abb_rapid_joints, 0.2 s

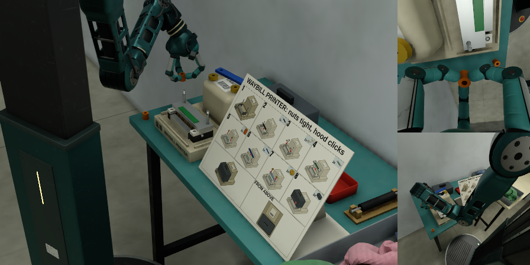R joints -14 6 114 -41 -105 -118, 414 12 142, -1 0 -100, -44 90 0, 15, tips 0 -15 135, 14 8 135, -14 8 135. Torso joints 758. Base. Camera -843 -955 994, 68 49 -55, 59 -81 0
MoveAbsJ [-14.2,5.5,113.6,-40.8,-105.0,-118.3], vmax, fine, tool0;
g_MoveTo 14.9;
Set_thumb [0.0,-15.2,134.5];
Set_index [14.1,8.1,134.9];
Set_middle [-13.7,7.9,135.2];
Set_torso [757.8];
Set_base [0.0,0.0,0.0];

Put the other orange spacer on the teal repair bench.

MoveAbsJ [-16.9,7.8,103.3,-39.1,-97.4,-114.6], vmax, fine, tool0;
g_MoveTo 0.5;
Set_thumb [0.0,-12.3,132.9];
Set_index [7.6,4.4,130.4];
Set_middle [-7.1,4.1,130.6];
Set_base [0.1,0.0,0.0];
